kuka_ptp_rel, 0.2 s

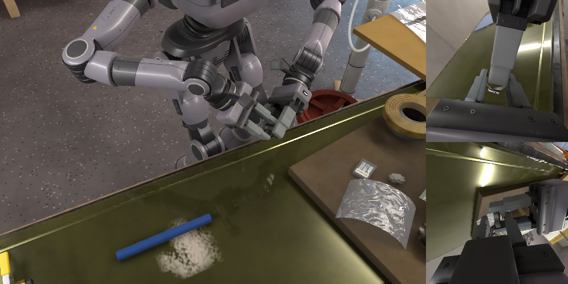R joints 30 69 -32 112 -97 50 19, 492 -285 139, 55 50 -67, -30 87 40, 33. L joints 66 -13 -83 54 -99 18 -62, 502 -274 126, 28 -89 -36, -77 1 -63, 37. Torso joints 350. Camera 853 -781 783, -49 44 -76, 67 74 0

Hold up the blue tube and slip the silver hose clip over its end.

R: GRIP(32.6)
L: GRIP(27.0)
